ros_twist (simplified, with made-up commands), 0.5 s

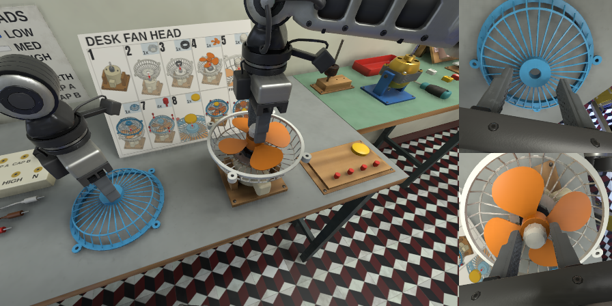R 420 -37 161, 0 0 -100, -97 -22 0, 37. L 331 259 83, 0 0 -100, -63 -78 0, 57. Base. Head 2 47. Camera 120 3 413, 68 3 -73, 4 -100 0

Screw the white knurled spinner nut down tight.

right_twist: {linear: {x: 0.001, y: 0.000, z: 0.000}, angular: {x: 0.00, y: 0.00, z: 2.06}}
right_gripper: {position: 0.037}
left_twist: {linear: {x: 0.000, y: 0.000, z: 0.000}, angular: {x: 0.00, y: 0.00, z: 0.00}}
left_gripper: {position: 0.057}
cmd_vel: {linear: {x: 0.000, y: 0.000}, angular: {z: 0.000}}
head: {pan: 0.00, tilt: 0.00}
